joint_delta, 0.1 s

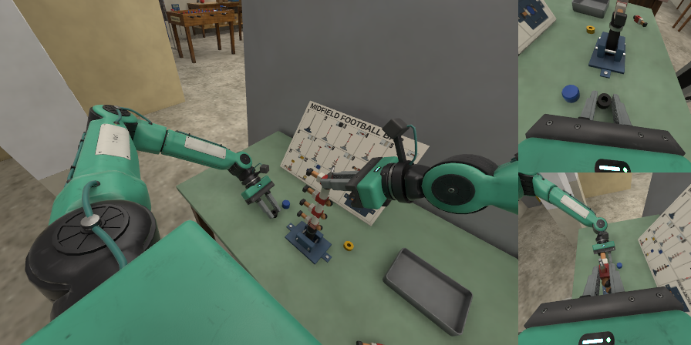R joints 128 15 -123 118 134 -3 162, 452 144 286, 7 81 -59, 100 -8 1, 18. L joints 79 74 -113 105 145 -47 79, 458 292 19, -4 -81 -58, -100 4 1, 28. Torso joints 531. Base. Camera 115 57 606, 54 48 -69, 66 -75 0

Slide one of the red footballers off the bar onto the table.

R516520529496511461506497 L501500500501498499502515 B500500500
